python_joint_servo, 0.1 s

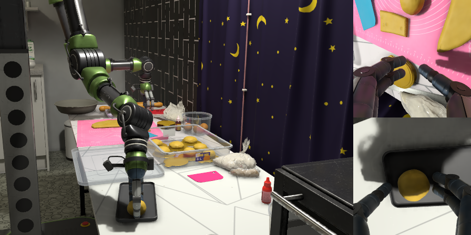R joints 76 20 55 -27 -42 -137, 185 -762 778, 0 0 -100, 25 97 0, 64, tips 0 -41 145, 12 40 146, -12 40 146. L joints 1 7 84 -13 -92 -89, 510 185 835, 1 -46 -89, -3 89 -46, 20, tips 0 19 145, 12 -18 146, -12 -18 146. Torso joints 722. Base. Camera -53 -1649 1232, 36 91 -22, 93 -36 1
right.servo_j([1.321, 0.350, 0.967, -0.472, -0.737, -2.384])
right.gripper.move(0.064)
right.move_thumb(0.000, -0.041, 0.145)
right.move_index(0.012, 0.040, 0.146)
right.move_middle(-0.012, 0.040, 0.146)
left.servo_j([0.010, 0.124, 1.470, -0.223, -1.598, -1.556])
left.gripper.move(0.020)
left.move_thumb(0.000, 0.019, 0.145)
left.move_index(0.012, -0.018, 0.146)
left.move_middle(-0.012, -0.018, 0.146)
torso.move(0.722)
base.move(0.000, 0.000, 0.000)

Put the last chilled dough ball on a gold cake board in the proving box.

right.servo_j([1.321, 0.350, 0.968, -0.471, -0.737, -2.385])
right.gripper.move(0.055)
right.move_thumb(0.000, -0.036, 0.145)
right.move_index(0.012, 0.035, 0.146)
right.move_middle(-0.012, 0.035, 0.146)
